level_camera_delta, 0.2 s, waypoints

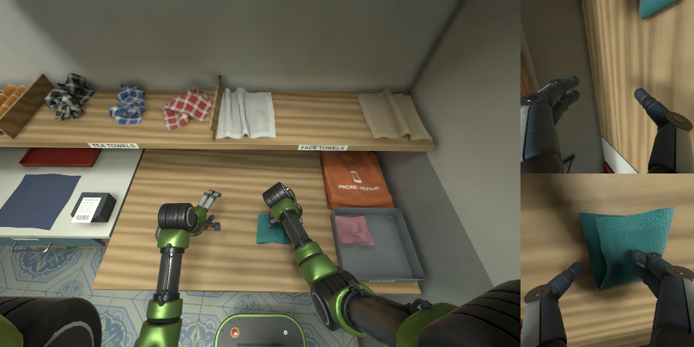R 93 917 394, -15 99 0, -99 -15 1, 68, tips 0 -43 146, 12 42 146, -12 42 146. L -168 766 400, 29 59 75, -21 81 -55, 79, tips 0 48 146, 12 -47 147, -12 -48 147. Base. Head 0 54. Camera 968, 0 81 58, 100 0 0

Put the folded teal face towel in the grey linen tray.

R498501500500500501501t500500500i500500500m500500500 L501498501501498499501t500501500i500500500m500499500 B500500500 E504500
